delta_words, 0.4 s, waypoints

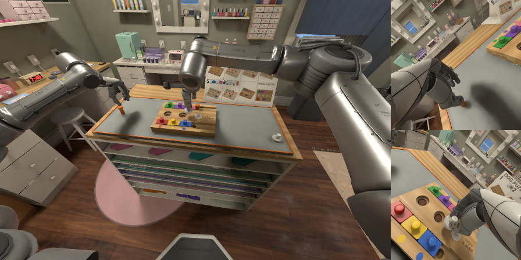R -33 351 517, 0 100 4, -9 -4 100, 8, tips 16 37 134, 25 62 135, 7 61 135, -11 46 60. L -374 364 585, 1 100 4, -30 4 -95, 33, tips 14 -26 134, 26 -75 135, 6 -76 136, -11 -44 71. Camera 1324, 0 70 71, 100 0 0

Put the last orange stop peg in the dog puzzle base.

R left 32 down 20 away 14 tipaway 1 close 8t499517494i498489496m499492496r500500500 L left 33 down 16 tipaway 0 close 1t500501500i500500500r500500500
